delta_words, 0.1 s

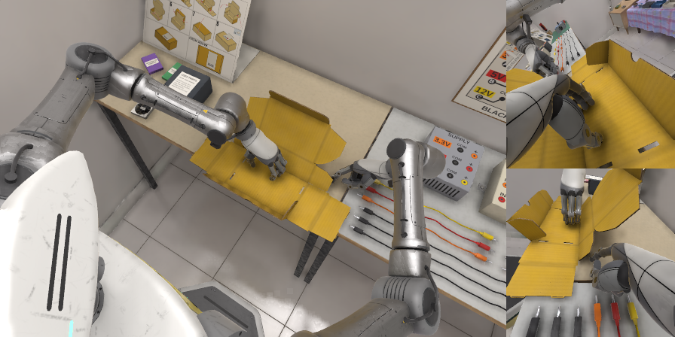R 272 928 425, -22 91 -35, -61 15 78, 0, tips 27 85 102, 31 119 131, 6 44 71, -11 41 63. L 13 932 508, 1 100 0, -87 1 50, 55, tips 13 -15 134, 25 -86 136, 6 -86 135, -11 -88 131. Base. Camera 1751, -2 88 48, 100 2 0

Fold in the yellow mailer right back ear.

R left 1 down 2 away 1 tipaway 0t500500500i500501500m500500499r500500499 L left 3 down 11 near 1 tipnear 1 close 1t500500500i500499500m500500500r500500500 B500500500
